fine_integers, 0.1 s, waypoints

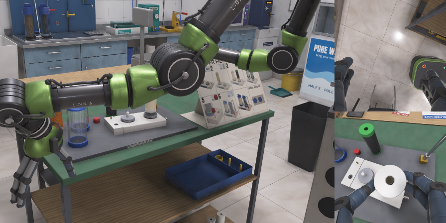R 636 -82 175, 60 -1 -80, -3 -100 -1, 41, tips 0 -29 145, 12 29 147, -12 29 147. L 440 592 136, 3 3 -100, -2 -100 -3, 126, tips 0 75 145, 12 -74 147, -12 -74 147. Base. Camera -166 1003 605, 52 -77 -37, -82 -57 4
63551,-8246,17468,-29785,577,-9967,4065,0,-2910,14480,1151,2860,14660,-1152,2869,14657,44010,59154,13594,-31156,261,-416,12610,0,7519,14542,1152,-7410,14652,-1151,-7410,14652,0,0,0

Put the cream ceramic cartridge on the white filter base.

63551,-8246,16668,-29785,567,-9970,2597,0,-1845,14259,1151,1856,14448,-1152,1863,14446,43986,59096,13616,-31146,261,-432,12610,0,7519,14542,1151,-7410,14652,-1152,-7410,14652,0,0,0
